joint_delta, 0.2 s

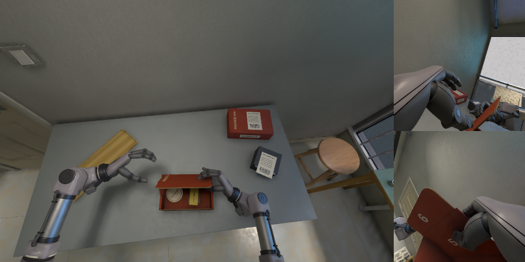R joints -13 2 89 115 -60 -49, 363 -16 175, 4 100 -8, 89 0 45, 4, tips 16 37 122, 21 56 125, 5 56 125, -12 56 122, -36 85 110. L joints -8 36 107 119 -61 -28, 384 179 275, -19 -90 -40, -82 37 -43, 70, tips 15 -4 125, 24 -89 125, 5 -89 125, -15 -89 122, -36 -86 110. Torso joints 592. Base. Head 0 63. Camera 223 0 905, 45 0 -89, 0 -100 0

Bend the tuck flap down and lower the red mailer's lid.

R498499500496501500496t503523490i499485494m500491495r500496498l499502499 L520461560405477574500t500500500i500500500m500500500r500499500l499497499 B500500500
